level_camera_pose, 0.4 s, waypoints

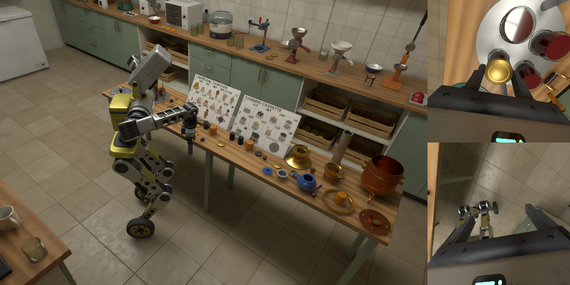R -78 895 1081, 0 100 0, 6 0 -100, 110. L -459 1102 2135, 0 100 0, -46 0 -89, 57. Base. Camera 1195, 3 63 78, 100 -5 0
R480724520500600500506500400110 L385776784500600500454500411057 B500500500

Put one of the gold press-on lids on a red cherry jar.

L385777784500600500454500411072
